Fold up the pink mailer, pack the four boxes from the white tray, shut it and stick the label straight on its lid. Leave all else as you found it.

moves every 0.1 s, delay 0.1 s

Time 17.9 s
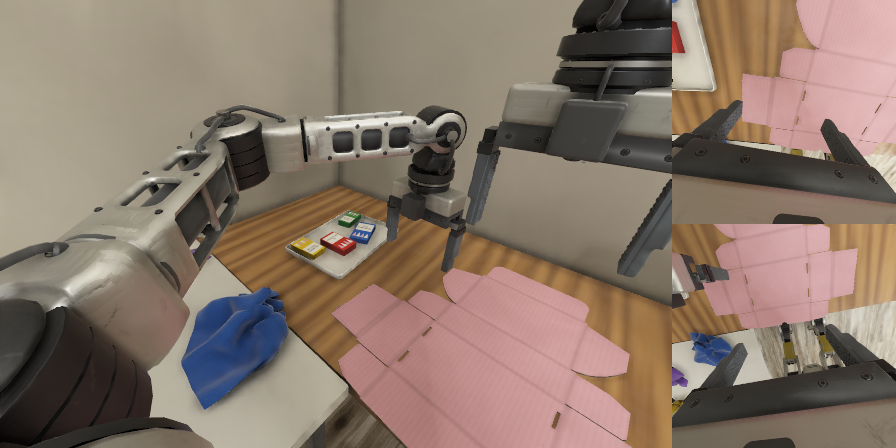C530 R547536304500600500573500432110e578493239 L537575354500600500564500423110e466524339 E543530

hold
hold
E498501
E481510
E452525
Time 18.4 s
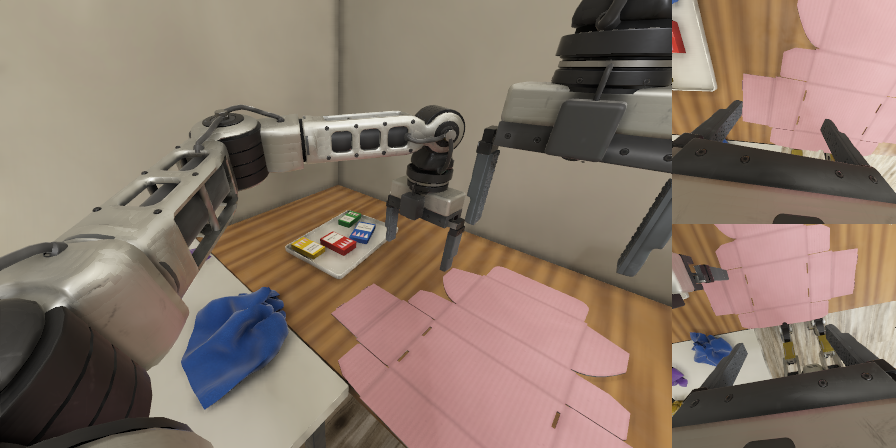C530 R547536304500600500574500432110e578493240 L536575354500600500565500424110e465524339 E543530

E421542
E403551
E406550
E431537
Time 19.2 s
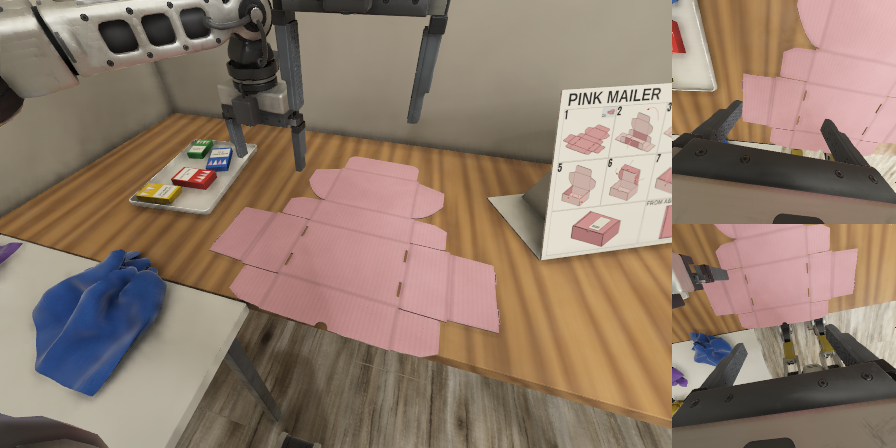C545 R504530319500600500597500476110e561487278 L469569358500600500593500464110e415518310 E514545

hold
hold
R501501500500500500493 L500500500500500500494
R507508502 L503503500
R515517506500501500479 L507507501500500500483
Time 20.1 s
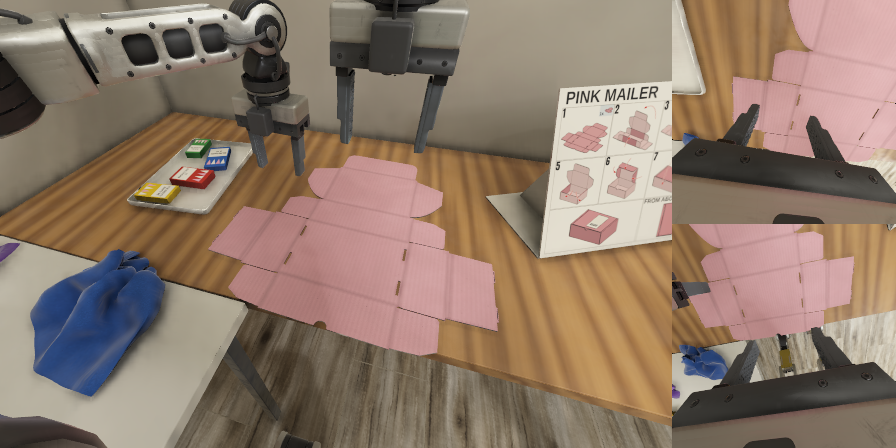C545 R515543324500600500597500475074e570492280 L475575359500600500594500465067e418520312 E514545

R535540512500501500500e525517500 L522522502
R534540513500501500486 L522522503500499500480
R534539513500501500500 L522522503500499500500
R535540512500502500485 L522522503500499500483
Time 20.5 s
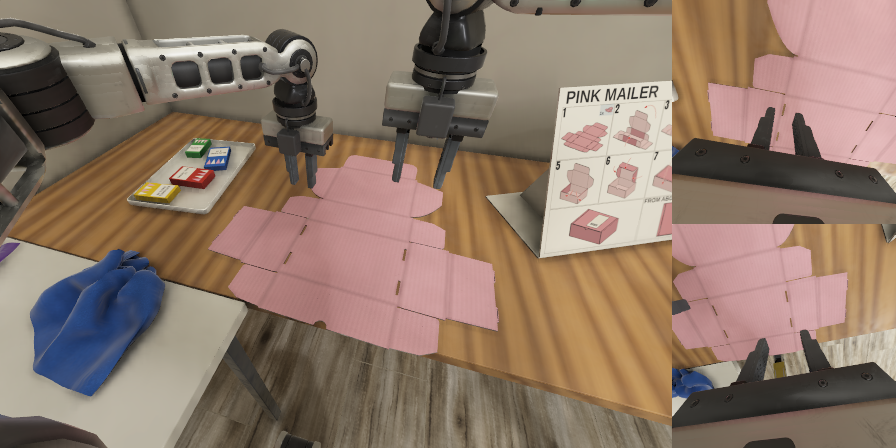C545 R530560329500600500597500474045e582500280 L484584360500600500595500467026e427524315 E514545

R535540512 L521522502500498500500
R534540513500501500485 L519522502500498500492
R534539513500501500500 L515523502
R534540512500501500492e511519499 L510523501
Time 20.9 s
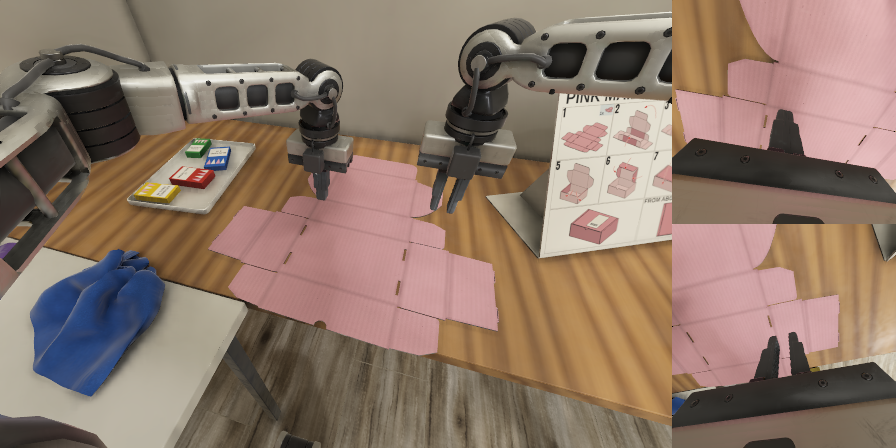C545 R544578335499600500596501472015e590510280 L493594361500600499595500470000e435529318 E514545

R533540512500501499500 L505522500
R529539511500501499495 L501520500
R520539509 L500517500
R510537506501501500500 L500514500
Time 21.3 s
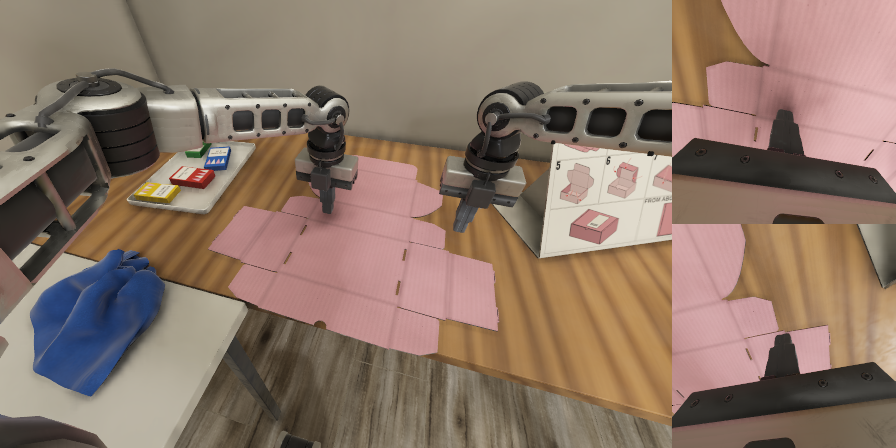C545 R558595340500600499595500470000e593519280 L495603361500600499595500470000e439534318 E514545

R503530503 L500512500
R501523501 L500510500
R500515501 L500507500
R500510501 L500508500
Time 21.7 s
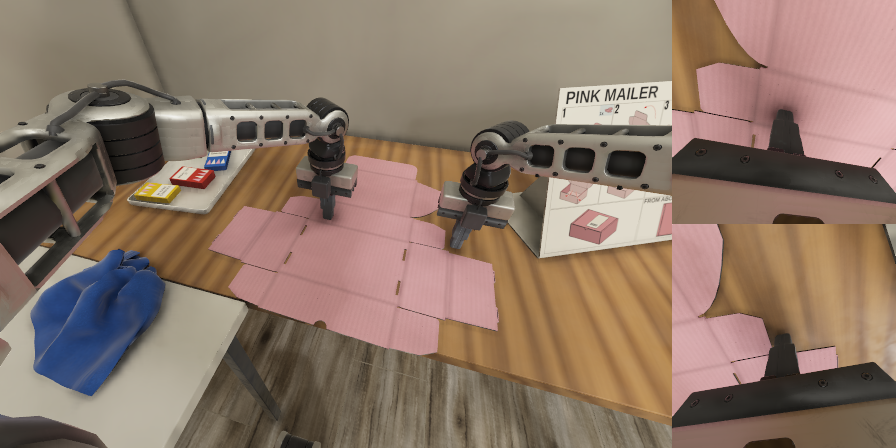C545 R559607341500600500595500470000e593527282 L495607361500600500595500470000e440536318 E514545

R499507501 L500508500500500500500
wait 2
R498505501
R496503502 L500509500
R492501503
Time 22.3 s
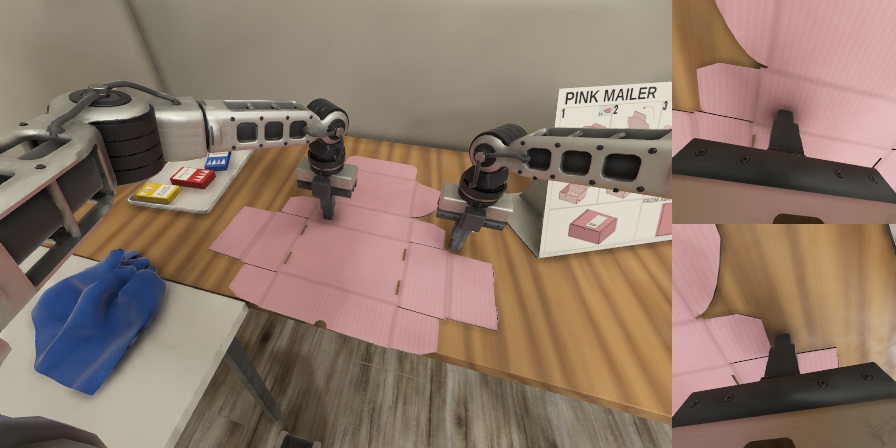C545 R559607341500600500595500470000e592528283 L495607362500600500595500470000e440536318 E514545

R488500504
R491498503
R496495502
R494490503
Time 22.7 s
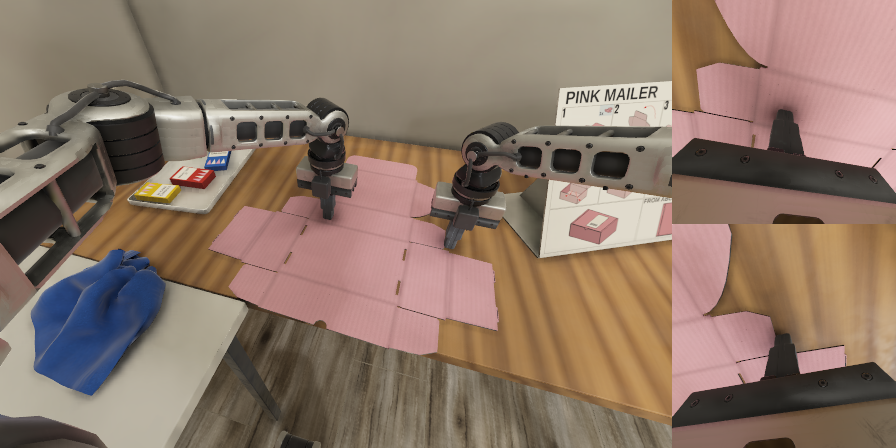C545 R557607342501600500595499470000e590528284 L495607362500600500595500470000e440536318 E514545

R492485503500500502500
R488479504501500504500
R482475506502499507500
R475477509503499509500
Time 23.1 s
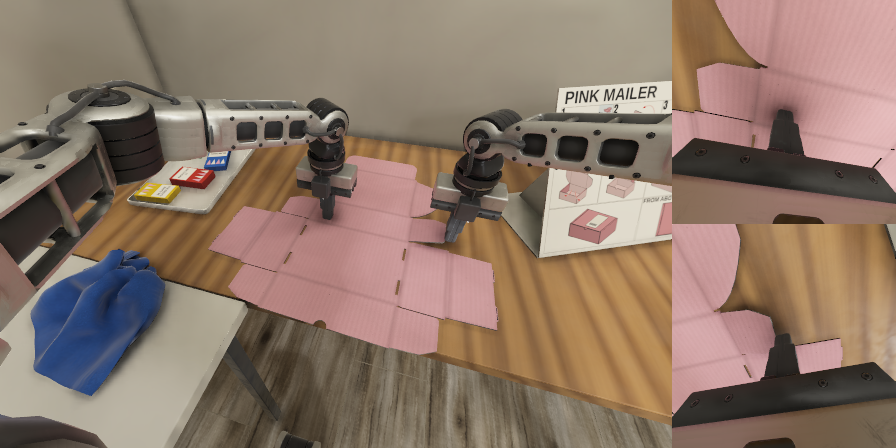C545 R555601342500600500595500469000e590525283 L495607362500600500595500470000e439536318 E514545

R469483510503499510500
R464492512503500510500
R466499512502500509500e487504507
R469504511503500509500e488506507
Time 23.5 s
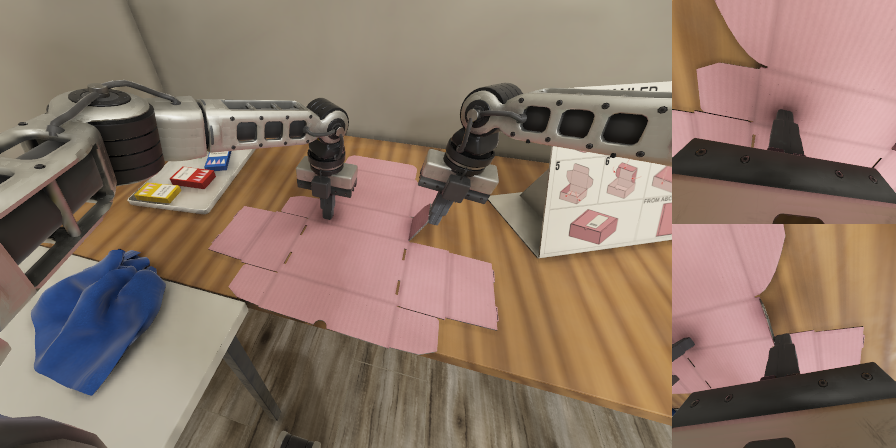C545 R544593346487599504594513470000e589524284 L495607362500600500595500470000e440536318 E514545

R470510510503500507500
R474517509501500504500
R478522508500500502500
R485524506
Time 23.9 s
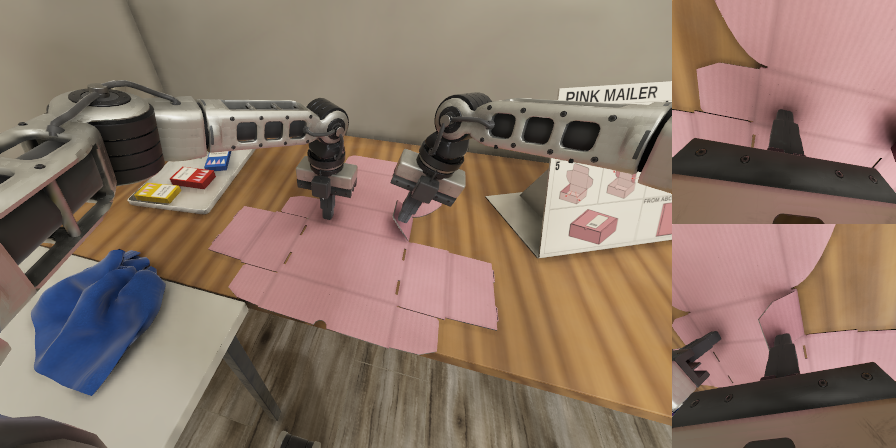C545 R531597350478597507593523471000e582528287 L495607362500600500595500470000e440536318 E514545

R491522504 L500508500
R496517503 L500502500
R498513502 L498495500
L490487503
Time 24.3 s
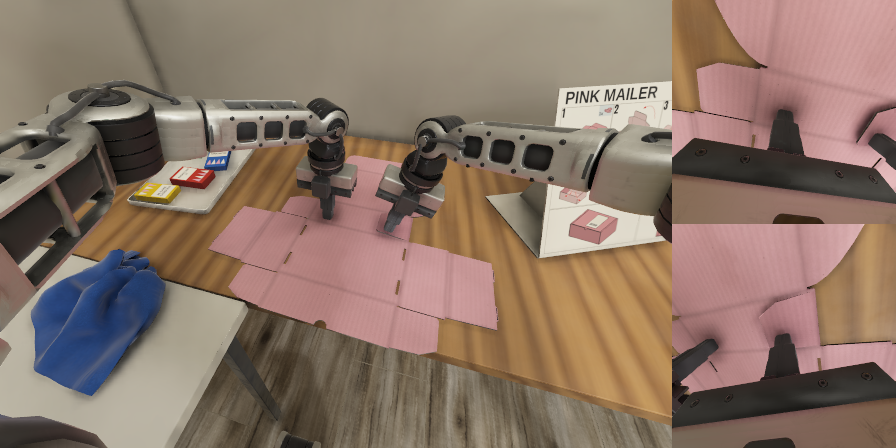C545 R527605351477597507593524471000e577533289 L495607362500600500595500470000e440536318 E514545

L479482508
R500510500500500500500 L466488512
L455496515
L450502517
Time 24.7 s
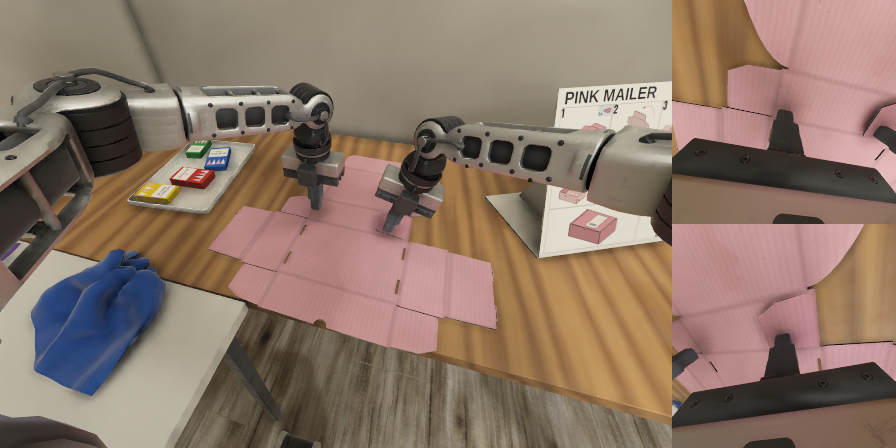C545 R527605352477597507592524471000e577533289 L486601364500600500595500470000e433533318 E514545

L452506517
L464511513e486501496
L477516509
L490515505
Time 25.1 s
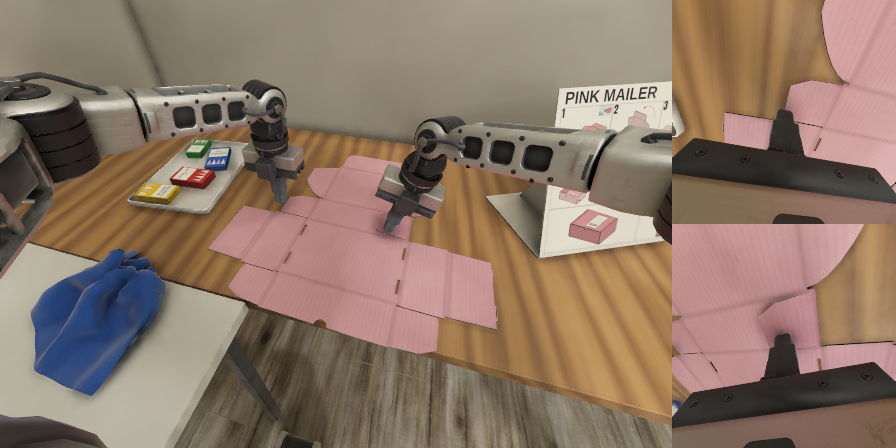C545 R527605352477597508592524471000e577533289 L467603370500600500595500470000e423534315 E514545

L497512502
L500506501
hold
hold
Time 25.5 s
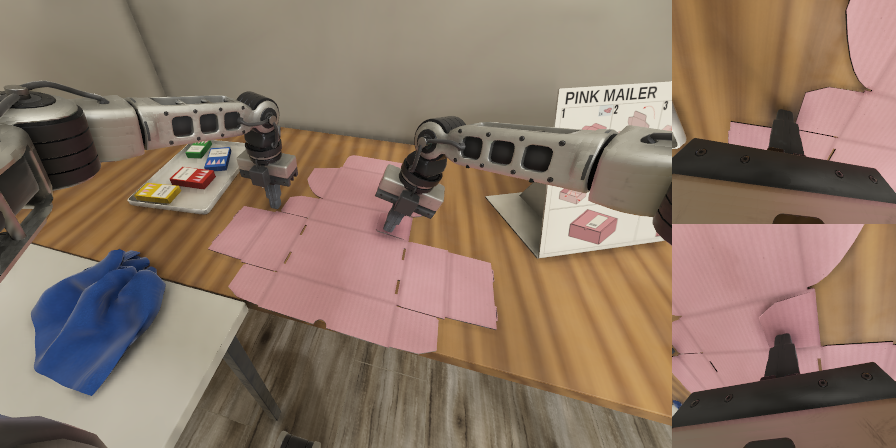C545 R527605352477597508592524471000e577533289 L464607371500600500595500470000e423536315 E514545

hold
hold
L501502502
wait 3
L503501501
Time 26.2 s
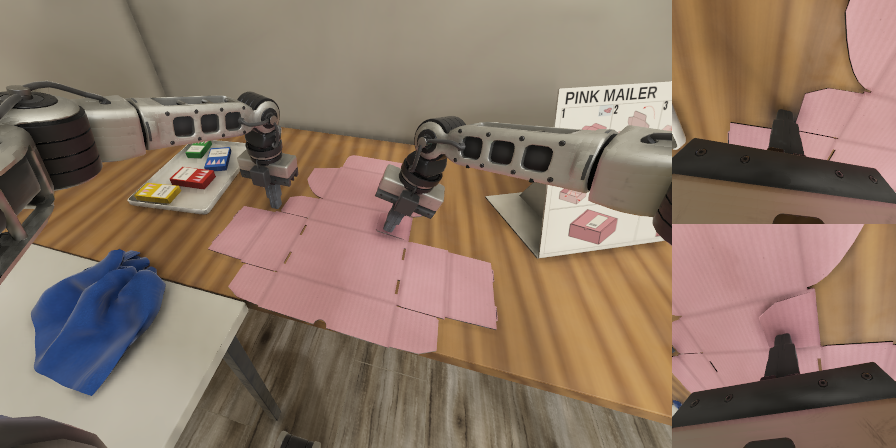C545 R527605352477597508592524471000e577533289 L464607371500600500595500470000e423536315 E514545

L506500501
L508500500
L508499499
L506496499
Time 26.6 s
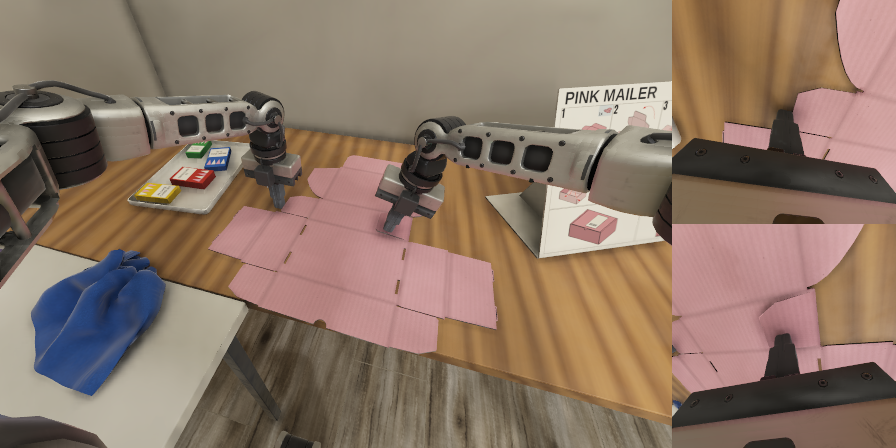C545 R527605352477597508592524471000e577533289 L467607371500600500595500470000e424536315 E514545

L506493499
L508487498
L512481497499500497500
L519478495498500493500
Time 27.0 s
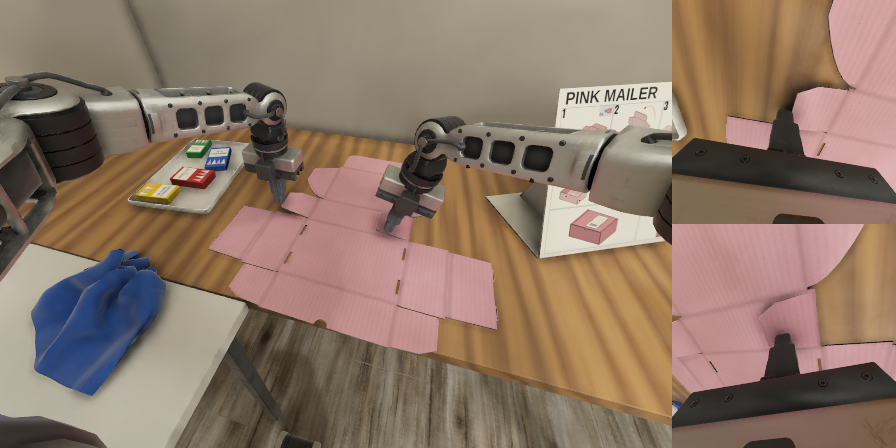C545 R527605352477597507592524471000e577533289 L468602371499600501595501470000e425534315 E514545

L525478493497501491500
L533484490496501490500
L537493489496501490500
L538504488496501490500
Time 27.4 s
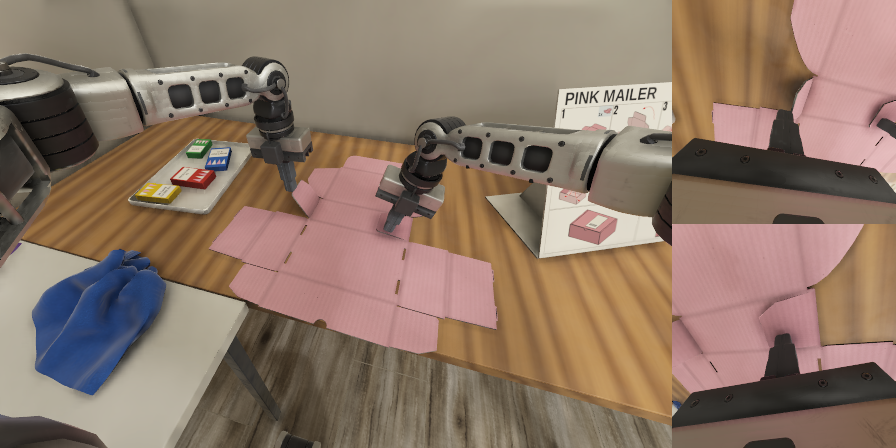C545 R527605352477597508592524471000e577533290 L477592368511599497595489471000e424531316 E514545

L536515489496501491500
L532525491497501494500
L526531493498500497500
L516535496
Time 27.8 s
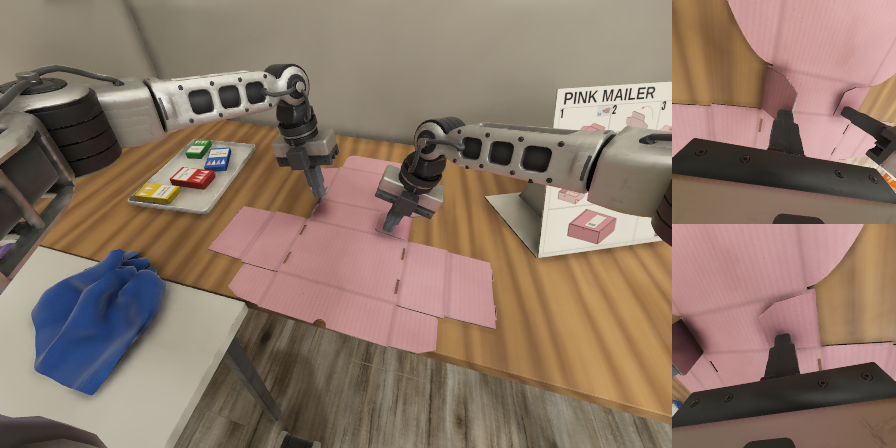C545 R527605352477597508592525471000e577533290 L493594363523597493592476470000e428533317 E514545

L512531497
L508522498501500500500
L504517499
L501511500
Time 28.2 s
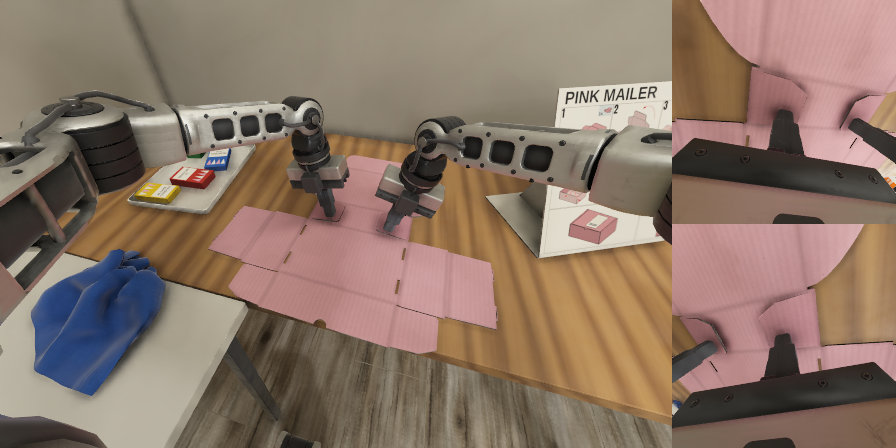C545 R527605352477597508592524471000e577533289 L497605362523597493593476471000e433539317 E514545

R499509500
R501500500 L501510500
R504489500 L501509501
R508470500 L498500501
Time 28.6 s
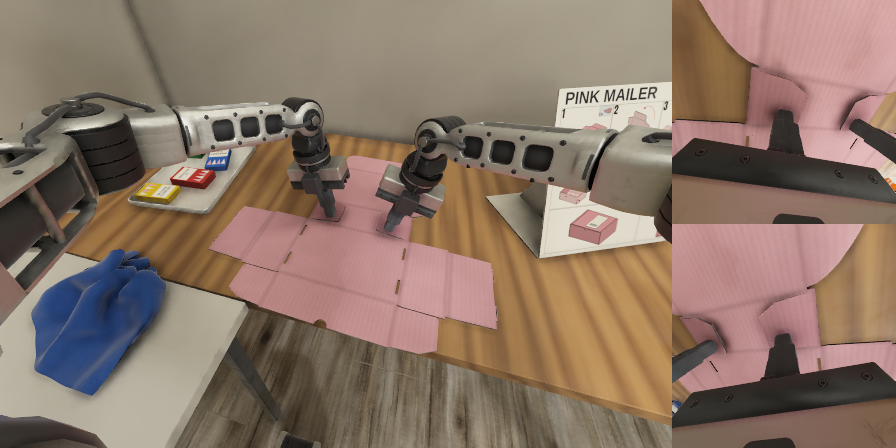C545 R527604351477597507593524471000e577533289 L497605362523597493593476471000e433539317 E514545

R511457498 L495488502
R508460488 L491469504
R503472477 L488456502e489476500
R500489465 L488460493
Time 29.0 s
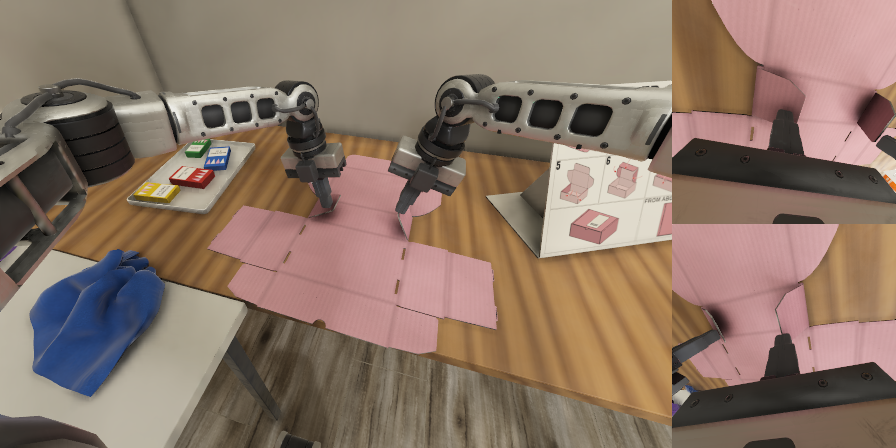C545 R530588348477597508592524471000e583524286 L494596362523597493593476471000e431536316 E514545

R501503456e528487483 L489473480
R507511452e530490480 L488490466500500501500
R513515452 L487504456500500502500
R516516452 L487515453501500505500
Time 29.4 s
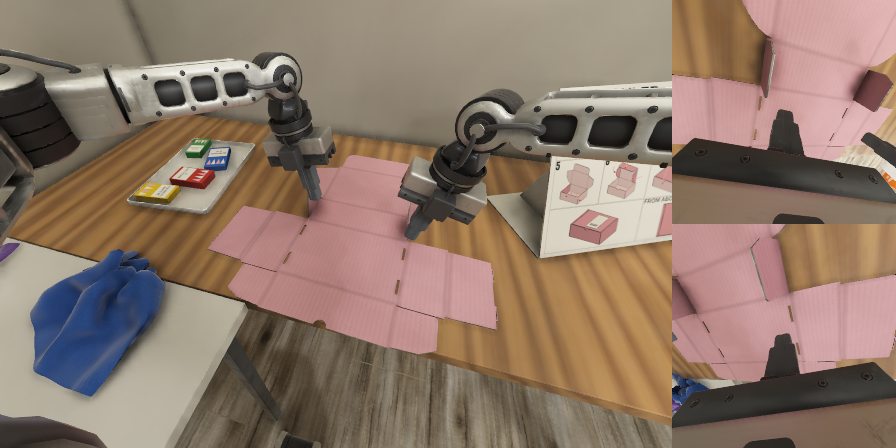C545 R533590329477597508592524471000e595518279 L489587352522597493593477471000e421529314 E514545

R517516452 L488520453502500508500
R518516453 L489522452502500509500
R517516454 L489522453502500509500
R514515461498500496500 L489522455503500509500e495501498
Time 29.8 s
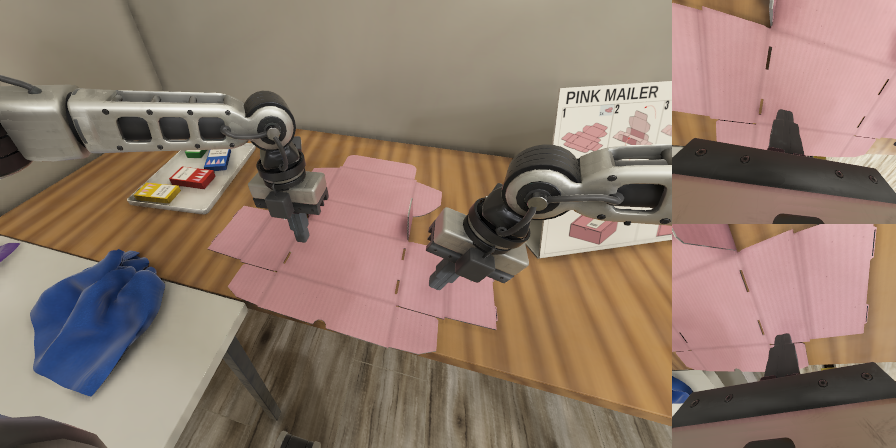C545 R540597309477597508592524471000e608519268 L484596331511599497595489470000e411530309 E514545

R510513469497500492500 L490522460502501508500
R506511479495500488500e489492511 L493522472501501505500
R504511487495500485500 L496521485500500503500
R503512493496499488500 L498517494
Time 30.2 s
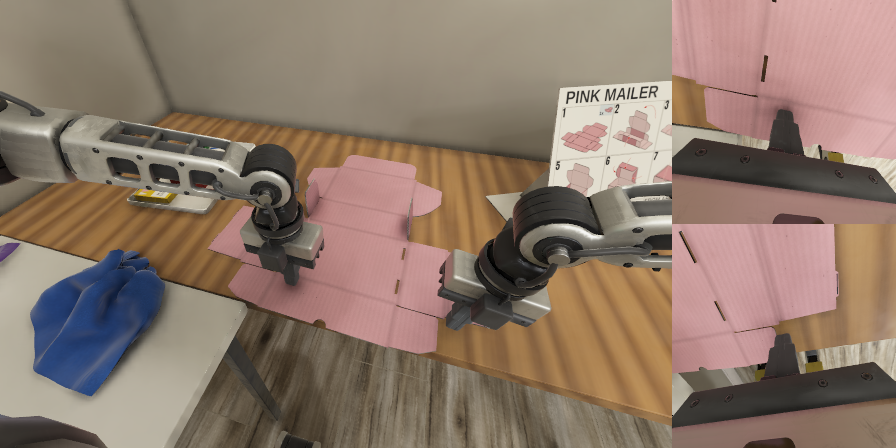C545 R544602297490599503595511470000e610518266 L480605317501600500595499469000e410532309 E514545

R502513496497500493500 L500512498500500501500
R501512498498500497500 L500510499
R500509500
R500506500
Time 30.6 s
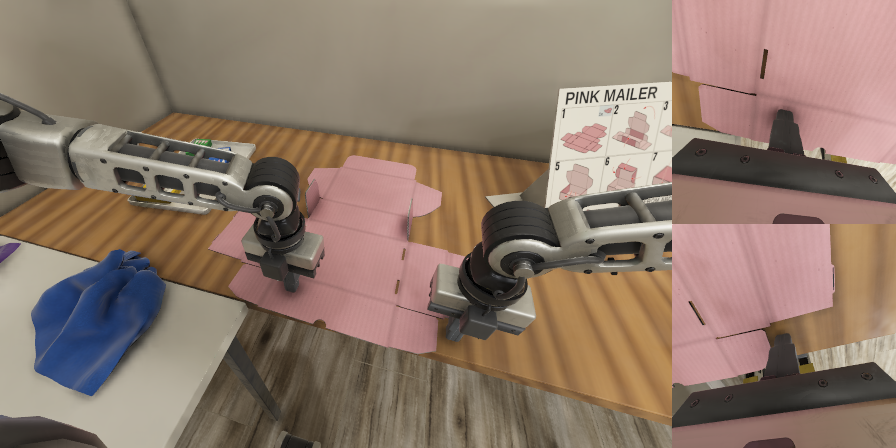C545 R545607295500600500595500470000e605518272 L480607316500600501595501470000e411533310 E514545

R500502501500500500500
hold
hold
R497501502
R494501503
